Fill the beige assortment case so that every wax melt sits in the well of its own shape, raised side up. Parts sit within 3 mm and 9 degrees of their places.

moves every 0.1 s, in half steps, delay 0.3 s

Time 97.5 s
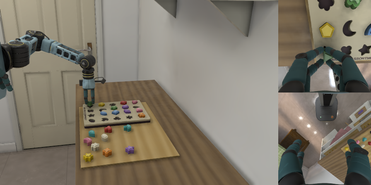C521 R388572439500600500550500586112t519434631i519566631m481566631r481434631e352530372 L442638578500600499515499401001t519508631i519491631m481491631r481511630e371559593

L496502500502504500500
L496504498500506500500
L498508498
L498510498
L498512500
L498510500
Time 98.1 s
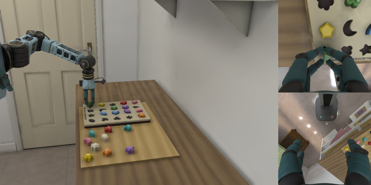C521 R388572439500600500550500586112t519434631i519566631m481566631r481434631e352530372 L442639578500600500513500401001t519508631i519491631m481491631r481511630e371559593

hold
hold
hold
hold
Lt499498499i500505498m500504499r500496499
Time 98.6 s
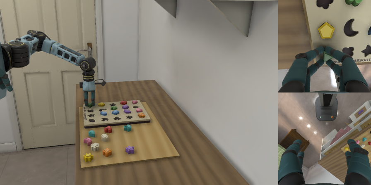C521 R388572438500600500550500586112t519434631i519566631m481566631r481434631e352530372 L442641578500600500512500401001t519508631i519491631m481492630r481511630e372559593

L498500498t499504500i500498499m500497500r500502500
Lt500510500i500491500m500490500r500508500
Lt500512500i500488500m500488500r500510500
Lt500511500r500510500
Lt500508500i500493500
L498490498t500502500r500502500
